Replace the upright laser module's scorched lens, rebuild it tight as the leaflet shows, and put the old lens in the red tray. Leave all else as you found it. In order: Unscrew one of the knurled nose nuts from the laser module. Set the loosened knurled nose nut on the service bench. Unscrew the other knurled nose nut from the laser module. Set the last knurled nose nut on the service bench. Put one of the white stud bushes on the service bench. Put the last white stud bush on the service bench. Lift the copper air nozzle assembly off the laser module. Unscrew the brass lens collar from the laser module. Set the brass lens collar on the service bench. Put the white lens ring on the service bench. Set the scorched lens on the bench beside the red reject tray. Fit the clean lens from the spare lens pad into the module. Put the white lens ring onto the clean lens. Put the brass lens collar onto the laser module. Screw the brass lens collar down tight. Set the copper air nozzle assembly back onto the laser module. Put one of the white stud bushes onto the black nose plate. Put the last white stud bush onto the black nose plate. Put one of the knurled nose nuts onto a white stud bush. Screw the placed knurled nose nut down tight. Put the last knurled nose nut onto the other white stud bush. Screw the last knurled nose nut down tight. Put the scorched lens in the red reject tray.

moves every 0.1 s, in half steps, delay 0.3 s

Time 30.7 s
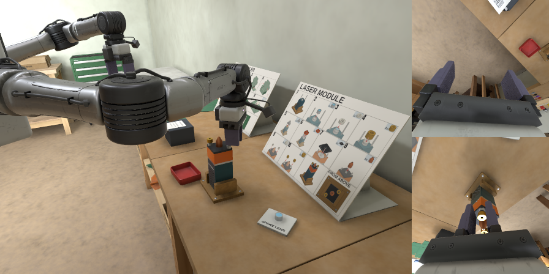C523 R518577424500600501455500411022e472527357 L421540502500600500578500437094e353503545

R489498496500592500490
R494500499500560500500
R496502499500528500500
R498500500500510500500
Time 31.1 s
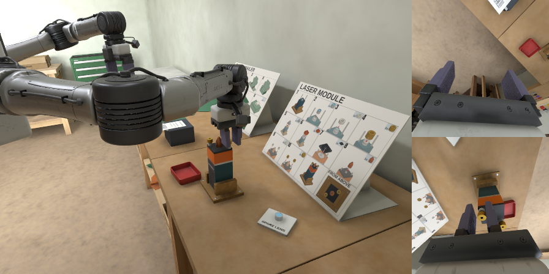C523 R515577422500600500404500471022e471526354 L421540501500600500578500437094e353503546

hold
hold
R500500500500498500493
hold
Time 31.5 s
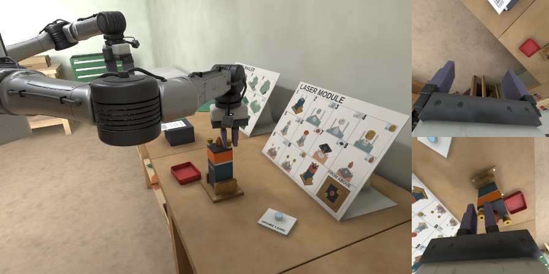C523 R515577422501600500400501492017e470526354 L421540502500600500578500437094e353503545

R500500500500500502504
hold
R500500500500500500500
R502500500500492500500
R507500503500452500500
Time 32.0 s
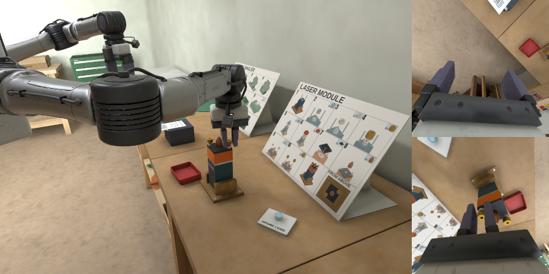C523 R515577422500600500400500491017e470526354 L421540502500600500578500437094e353503545

R511500504500406500500
R514500507500384500500
R513500512500380500500
R509500512500380500500e507496513 Le500500498
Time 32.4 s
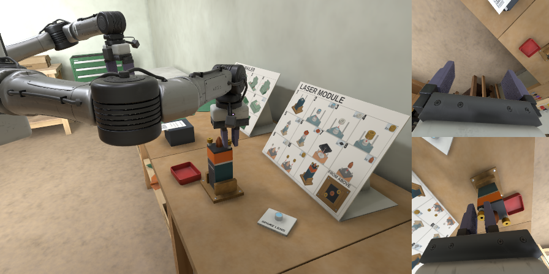C523 R515577422500600500402500478017e470527354 L421540502500600500578500437094e353503545

R507500515500380500500
R503500516502378500500
R501500516502380500500
R497500515500392500500
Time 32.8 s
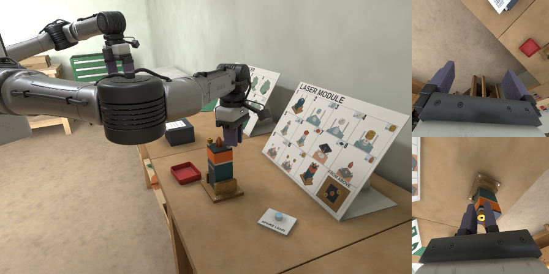C523 R518577424500600500453500412017e472527357 L421540501500600500578500437094e353503545

R496500511502408500510
R497500507502440500505
R498500502500480500500
R503500495500540500500
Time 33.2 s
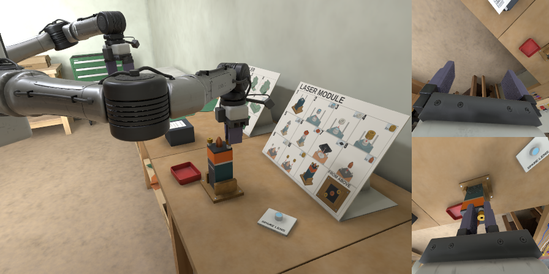C523 R518577427500600500535500406017e473527359 L421540501500600500578500437094e353503545

R506500490500592500500
R503500485500616500500
R501498484500620500500
R497500484500622500500e495494487
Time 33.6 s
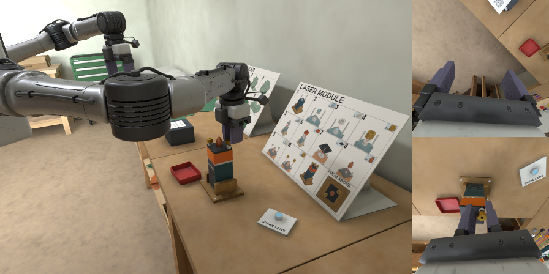C523 R517577428500600500555500417023e473527359 L421540502500600500578500437094e353503545

R495500485500622500500e495494487
R491500488500620500500e493496487
R490500490500618500500e493498487
R489500494500610500500
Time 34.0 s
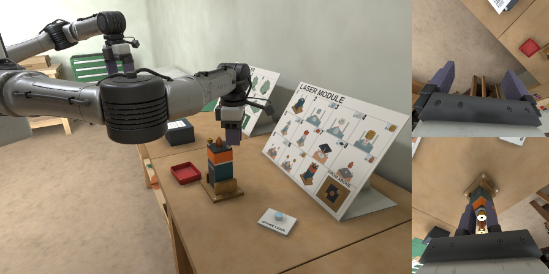C523 R518577425500600500465500406022e472527357 L421540501500600500578500437094e353503545

R489500496500592500490
R493500497500560500500
R498500498500520500500
R505500503500460500500
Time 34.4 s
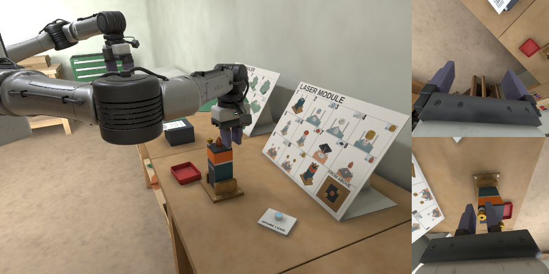C523 R516577422500600500407500464022e471526354 L421540501500600500578500437094e353503545

R511500506500408500500
R514500509500384500500
R513500512500380500493
R509500512500380500500
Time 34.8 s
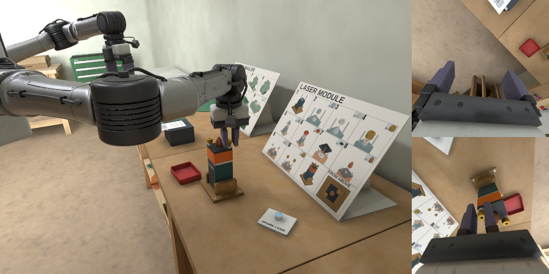C523 R515577422500600500403500477017e470526354 L421540501500600500578500437094e353503545

R507500515500380500504e507496513 Le500502500
R503500516500380500500
R499500516502380500500
R497500515502390500500
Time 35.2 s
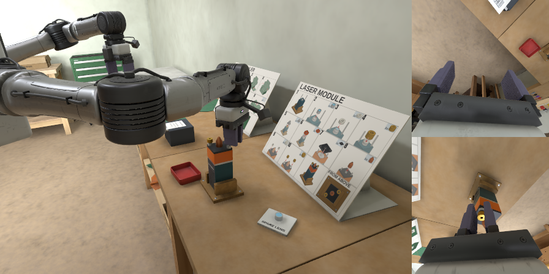C523 R518577424500600500453500412017e472527357 L421540502500600500578500437094e353503545

R496500511500408500510
R497500507500440500505
R498500502500480500500
R501500496502540500500
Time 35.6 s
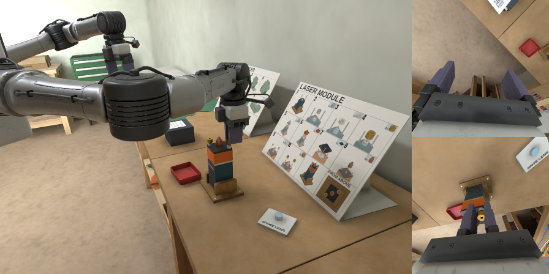C523 R518577427500600500535500406017e473527359 L421540502500600500578500437094e353503545

R504500489500592500500
R503500485500616502500
R501500485500620500500
R499500484500622500500
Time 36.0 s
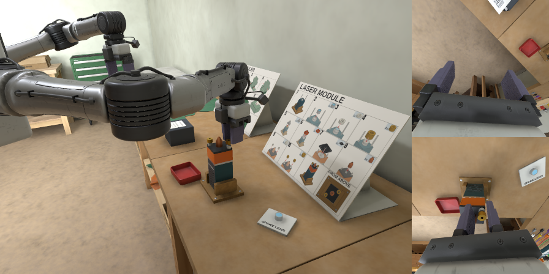C523 R518577428500600500549500413022e473527359 L421540502500600500578500437094e353503545

R495500485500622500500
R491500488500622500500
R490500490500618500500
R488500492500608500500e494492489 Le500502500
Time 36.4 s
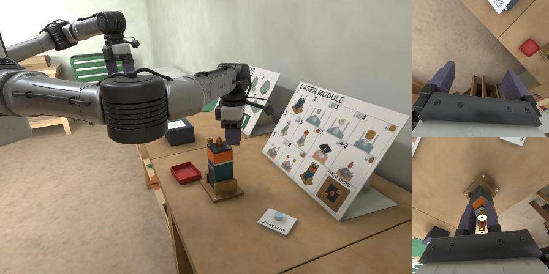C523 R518577425500600500466500406022e472527357 L421540502500600500578500437094e353503545

R489500494500592500490
R494498499500560500500
R498500500500520500500
R505500503500460500500
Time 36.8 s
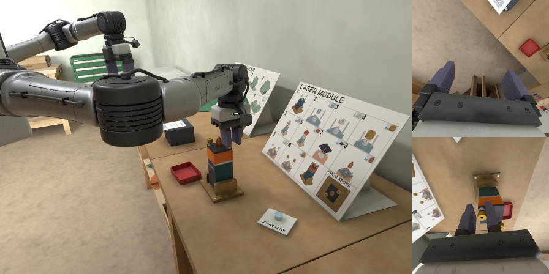C523 R516577422500600500407500463022e471527354 L421540502500600500578500437094e353503545

R511500504500410500500
R514500507500384500500
R513498512500380500493
R509498512500380500500
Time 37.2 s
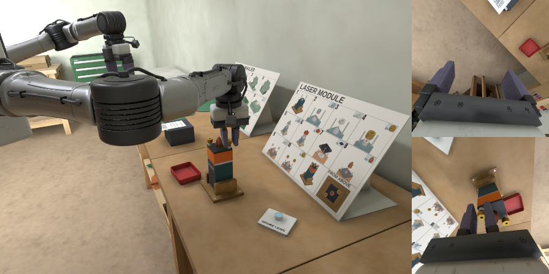C523 R515577422500600500403500477017e470526354 L421540502500600500578500437094e353503545

R507498515500378500500
R503498516500378500500e506496511
R501498514500382500500e506496511
R499498513502392500500e506496507
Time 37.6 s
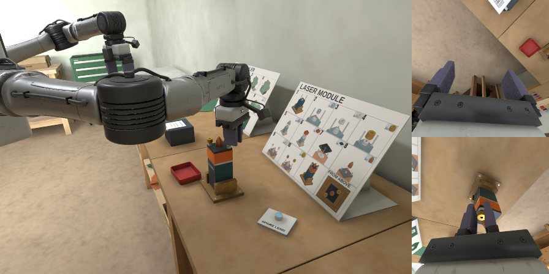C523 R518577424500600500453500412017e472527357 L421540501500600500578500437094e353503545

R496500511500408500500
R495498507500440500500
R499500504500470500500
hold
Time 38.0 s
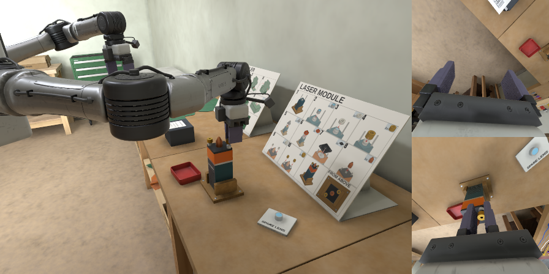C523 R518577427500600500535500406017e473527359 L421540502500600500578500437094e353503545

hold
R500500500
hold
R500498498500502500500
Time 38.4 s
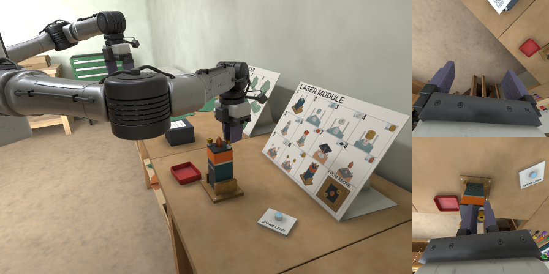C523 R517577428500600500560500420017e473527360 L421540501500600500578500437094e353503545

R498488492500512500500
R497478484500528500500
R493484469500556500500
R491498457500580500500
R485514448500592500500
R482524447500596500500
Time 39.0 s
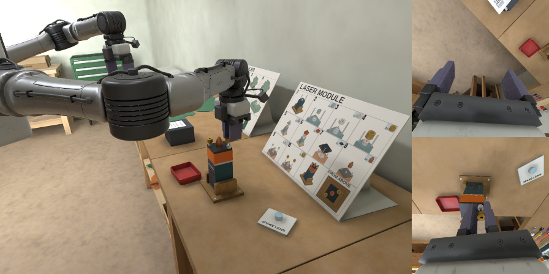C523 R517574427500600500552500415017e472526358 L421540502500600500578500437094e353503545

R480534445500598500500
R480544447500596502500
R479556449500594502500
R478564454500590500500
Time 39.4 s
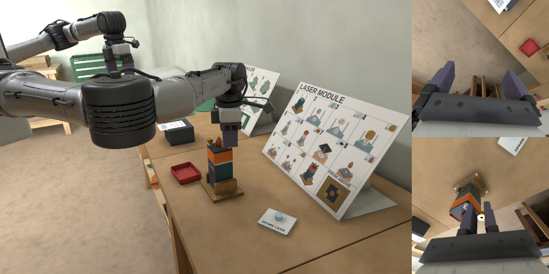C523 R514576417500600500492500400017e468526349 L421540501500600500578500437094e353503545

R479578458500580500500
R480592463500570500500
R484600475500554500500
R488598484500536500500
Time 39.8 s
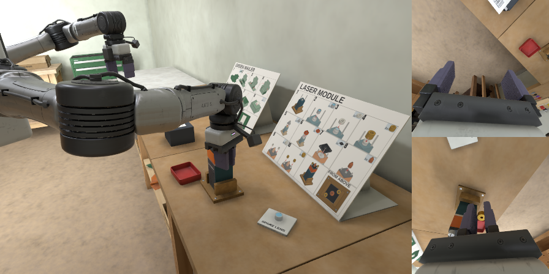C523 R510588406500600500430500428017e462525341 L421540501500600500578500437094e353503545

R494580493500518500500
R499558496
R502536500
R500522500500500500511
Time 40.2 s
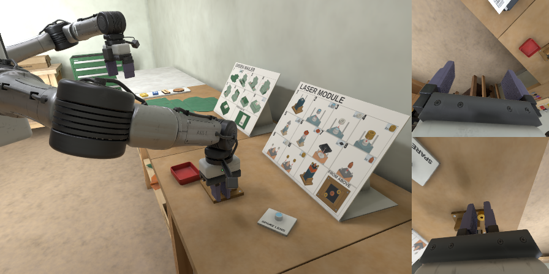C523 R506608400500600500408500461017e462526341 L421540502500600500578500437094e353503545

R500512500
R500504500
hold
hold
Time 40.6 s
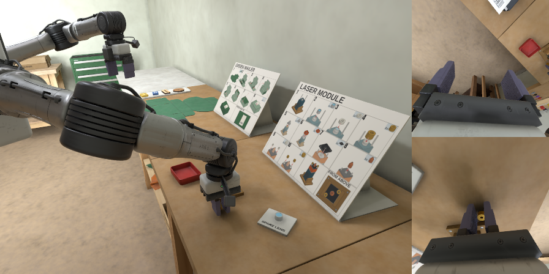C523 R506617400500600500407500464017e464528344 L421540502500600500578500437094e353503545

hold
hold
hold
R500478500
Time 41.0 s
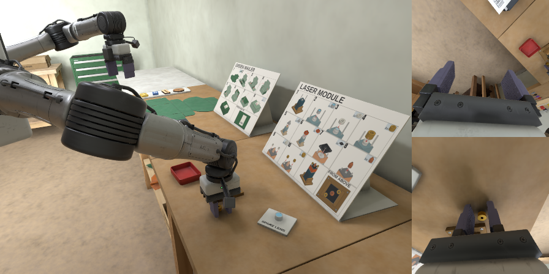C523 R506618400500600500407500464028e464528344 L421540502500600500578500437094e353503545

R500452500500500500494
R500422502
R498402511500502500500e480488474 Le500498500
R497388523500506500500
R495384536500508500500
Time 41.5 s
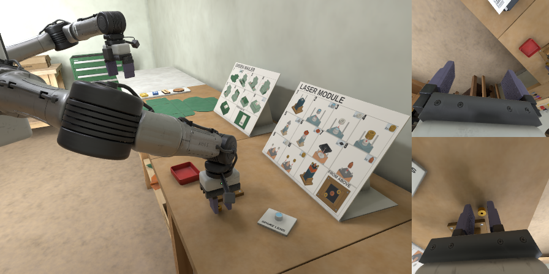C523 R506613400500600500407500464028e463527343 L421540502500600500578500437094e353503545

R491390551498512500500
R490398566500514500500
R486416587500518502500
R484436598500522502500
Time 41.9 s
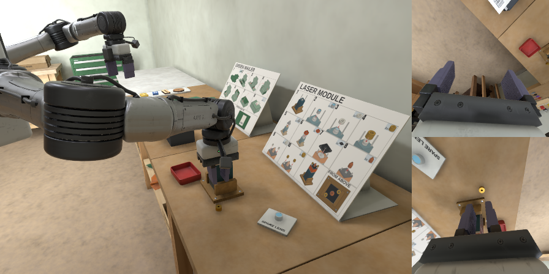C523 R505590404501600500406501467022e460525339 L421540501500600500578500437094e353503545

R485464601500522500500
R485490593500520500500
R488514566500516500500
R493526536
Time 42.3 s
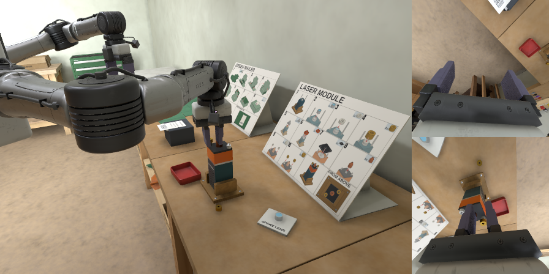C523 R503572421500600500402500480022e466525347 L421540501500600500578500437094e353503545

R497520515500504500500
R499508504
hold
hold
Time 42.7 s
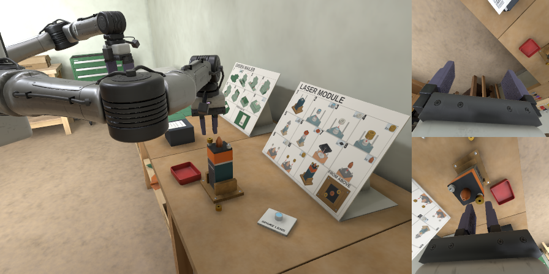C523 R501573435500600500400500491022e473527358 L421540502500600500578500437094e353503545

R500510498
R500518500
R500518500
R500512500500498500487
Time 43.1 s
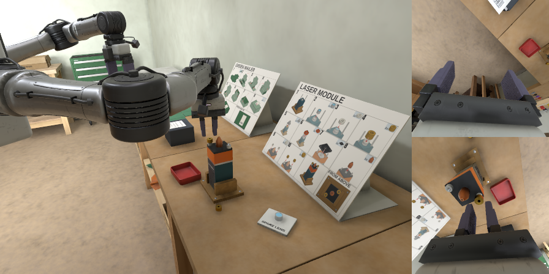C523 R500574436500600500400500492022e473527359 L421540501500600500578500437094e353503545

R500508500
hold
hold
hold
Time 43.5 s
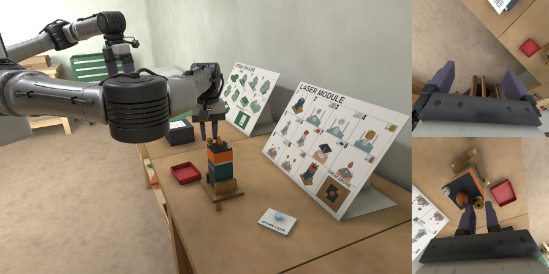C523 R500578436500600500400500491021e473528359 L421540502500600500578500437094e353503545

hold
R496500499500452500500
R489500496500402500500e498494492
R488500492500380500500e496492489
R490500490500380502500
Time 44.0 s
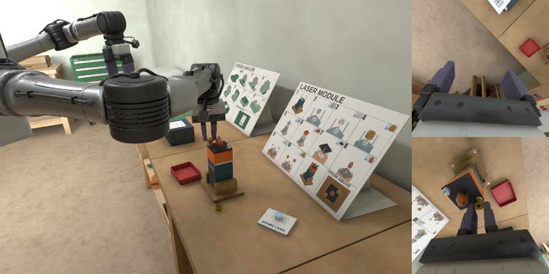C523 R500578436500600500401500488016e473528359 L421540501500600500578500437094e353503545

R491500488500380500500
R495500487500380500500
R499500484500378500500
R501500485500380500500
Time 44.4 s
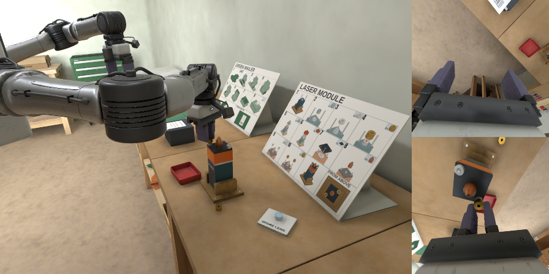C523 R498578434500600500444500417016e472527357 L421540502500600500578500437094e353503545

R503500487500392500500
R504500489500408500510
R503500493500440500506
R502500498500480500500
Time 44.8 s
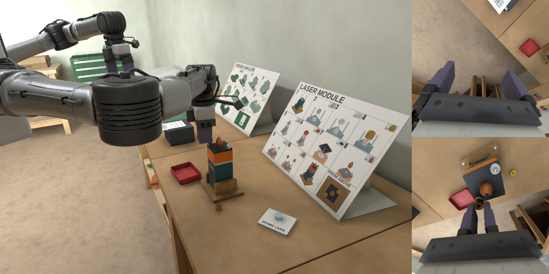C523 R497578431500600500527500404016e470527354 L421540501500600500578500437094e353503545

R499500504500540500500
R496500511500590500500
R497500515500616500500
R497500515500620500500e509498512
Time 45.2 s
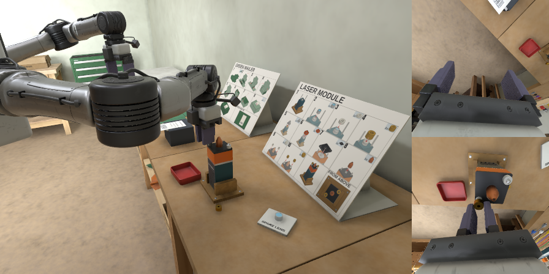C523 R498578430500600500555500417022e470527353 L421540502500600500578500437094e353503545

R501502514500622500500e509498514
R507500515500622500500e509498514
R511500512500622500500e507500515
R510498510500618500500
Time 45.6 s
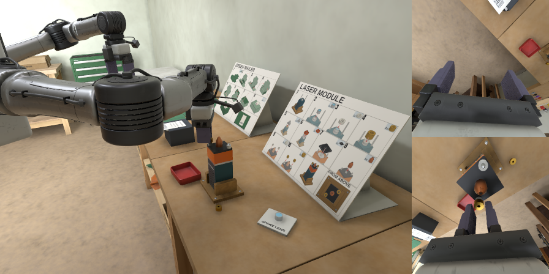C523 R497578432500600500487500401022e471527355 L421540502500600500578500437094e353503545

R510500508500608500500
R509502504500592500490
R509500502500560500500
R504500501500520500500
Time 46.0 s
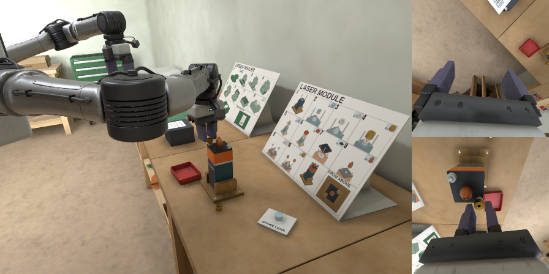C523 R499578435500600500411500455022e472527358 L421540502500600500578500437094e353503545

R496500499500460500500
R489500496500410500500
R488500492500384500493
R490500490500378500500
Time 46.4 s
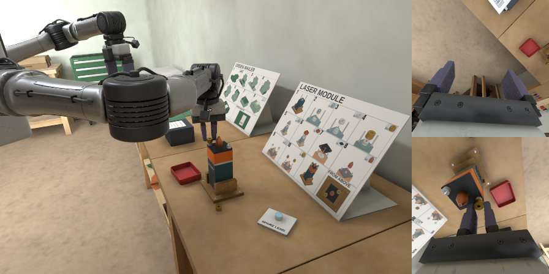C523 R500578436500600500401500485017e473527359 L421540501500600500578500437094e353503545

R491500488500380500500
R495500487500380500500
R497500484500378500500
R501500485500380500500
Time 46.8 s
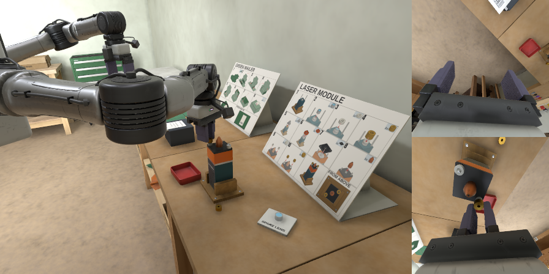C523 R498578434500600500444500417017e472527357 L421540502500600500578500437094e353503545

R503500487500392500500
R506500489500408500510
R505500493500440500505
R502500498500480500500
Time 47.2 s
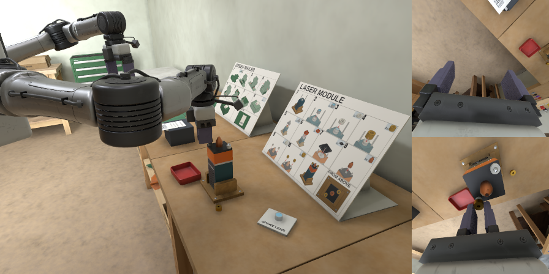C523 R497578431500600500527500404017e470527354 L421540501500600500578500437094e353503545

R499500504500540500500
R496500511500590500500e504494509 Le498500500
R495500515500616500500
R499498516500622500500
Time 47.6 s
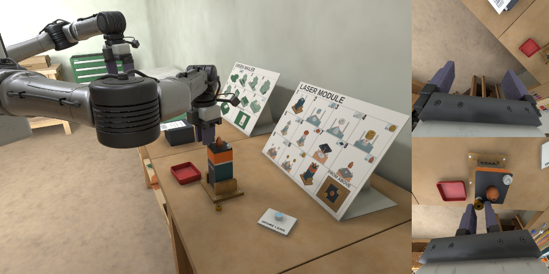C523 R498578430500600500555500417022e470527353 L421540502500600500578500437094e353503545

R501500514500622500500
R505500513500620500500
R509500512500620500500
R513500512500620500500
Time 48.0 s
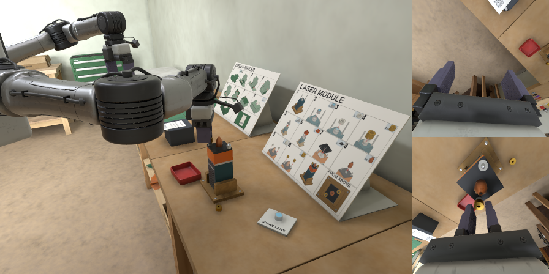C523 R497578433500600500476500403022e471527355 L421540502500600500578500437094e353503545

R512500508500610500500
R511500504500592500490
R507500503500560500500
R502500500500520500500
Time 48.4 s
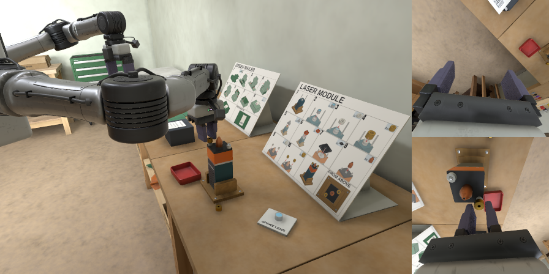C523 R499578435500600500411500455022e472527358 L421540502500600500578500437094e353503545

R495500497500460500500
R491500496500408500500e498494492
R488500492500384500500e496494491
R490500490500380500494e496496489
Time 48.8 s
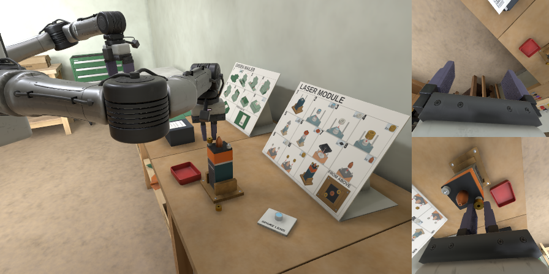C523 R500578436500600500401500485016e473528359 L421540502500600500578500437094e353503545

R491500488500378500500e495496487
R495500485500378500500
R499500484500380500500
R501500485500382500500
